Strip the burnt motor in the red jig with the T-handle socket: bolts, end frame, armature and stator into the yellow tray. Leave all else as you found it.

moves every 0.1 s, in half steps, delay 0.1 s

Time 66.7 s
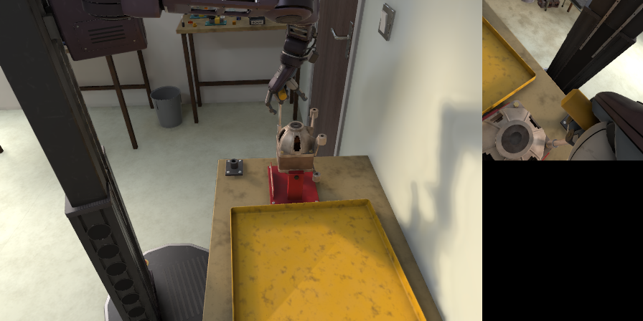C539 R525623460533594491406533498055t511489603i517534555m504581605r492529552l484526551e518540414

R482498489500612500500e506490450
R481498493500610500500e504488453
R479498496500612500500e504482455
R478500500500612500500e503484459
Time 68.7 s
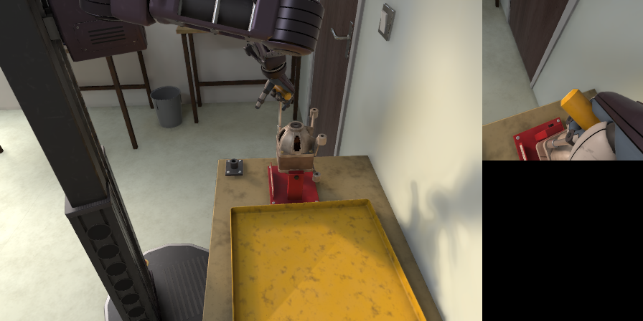C539 R514624464467594491580533551055t511489603i517534555m504581605r492529552l484526551e517547394

R496502501
hold
hold
R498498502500498500500
R498498500500488500500
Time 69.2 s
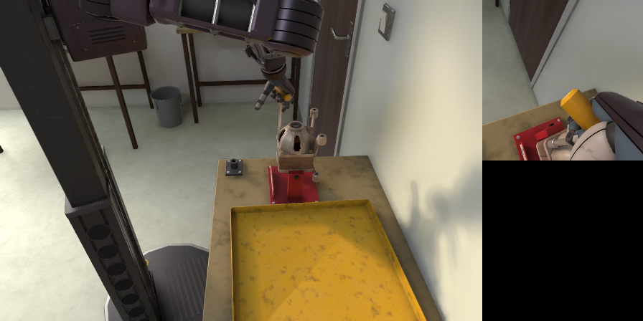C539 R514625464467594491580533551055t511489603i517534555m504581605r492529552l484526551e517547394

R497498496500472500500
R498498490500446500500e505472495
R500498488500422500500
R504498487500408500500
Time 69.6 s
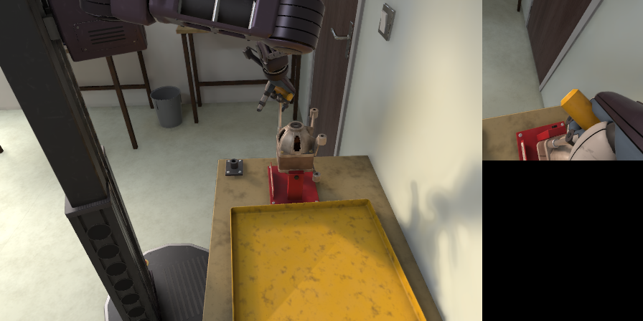C539 R514625462471594482561533572055t511489603i517534555m504581605r492529552l484526551e518542394

R506498487500400500500
R510498488500398498500
R510498490500400498500
R513498492500398500500
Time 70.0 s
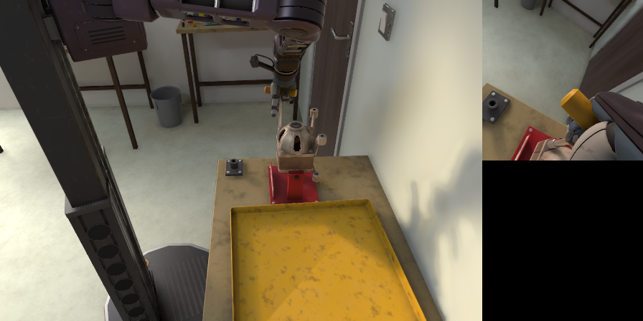C539 R517625459491594467499533594055t511489603i517534555m504581605r492529552l484526551e518539397

R513498496500392500500
R516498499500388500500e498518537
R517498503498386500500e498512549
R515498507500386500500e497510551
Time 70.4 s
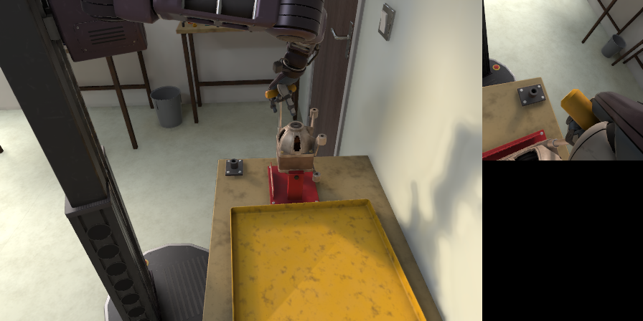C539 R522624458517594470432533565055t511489603i517534555m504581605r492529552l484526551e518543404

R512498512500386500500e495506552
R511498514500388498500e495500556
R509498517500386498500e496486560
R505498519500388500500e495482554
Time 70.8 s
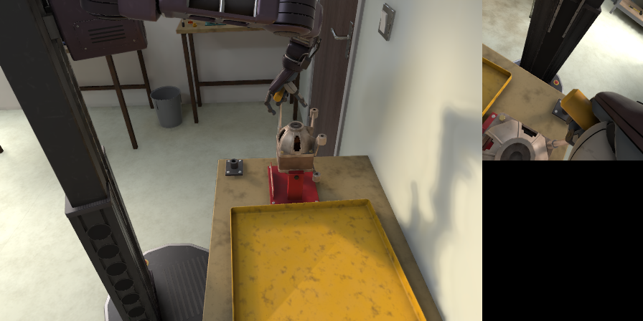C539 R526625461534594492406533493055t511489603i517534555m504581605r492529552l484526551e517543415

R503498520498388500500e493486544
R497498521500388500500e494486536
R494498521500386500500
R491498518500394498500
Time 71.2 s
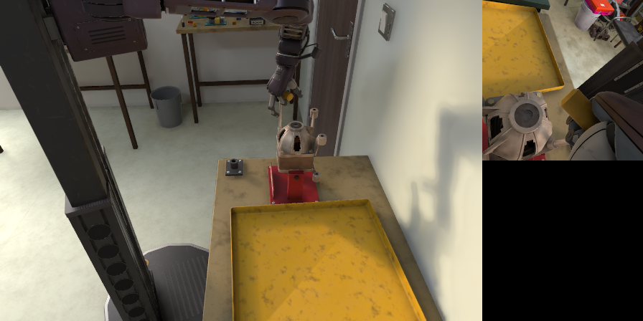C539 R526624466528594519442533426055t511489603i517534555m504581605r492529552l484526551e516540423

R487498517500402498500
R488498510500422500500e501486508
R491498508500446500500e501486506
R492496503498472500500
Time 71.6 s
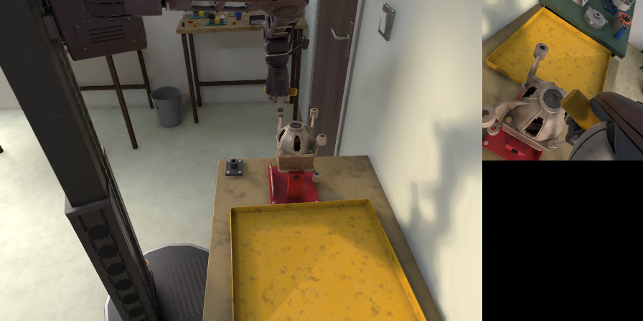C539 R524625469511594533500533406055t511489603i517534555m504581605r492529552l484526551e516537424

R496492503500490500500
R496492501500498500500
R496492501
R496492501
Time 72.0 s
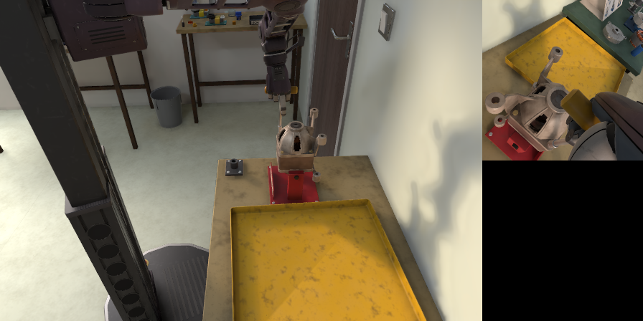C539 R523623469508594533508533406055t511489603i517534555m504581605r492529552l484526551e516536424

hold
hold
hold
R500500500500514500500
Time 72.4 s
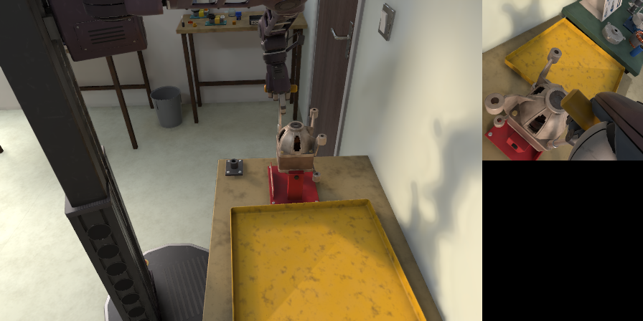C539 R523623469508594533508533406055t511489603i517534555m504581605r492529552l484526551e516535424

R502500498500532500500
R505498493500558500500
R506498489500582500500
R506498485500600500500e501510492
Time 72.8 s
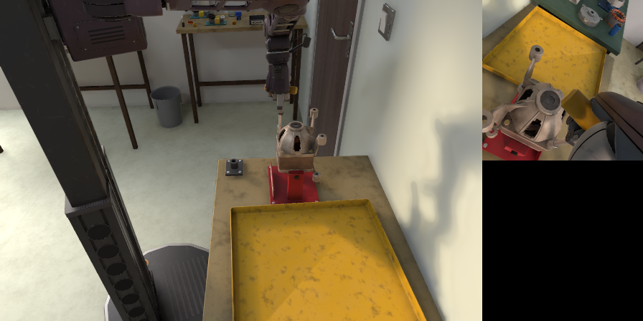C539 R525623468521594528470533411055t511489603i517534555m504581605r492529552l484526551e516538423

R503498481500610500500
R499498482500614500500e504502479
R495500481500614500500e506494477
R491498481500614498500
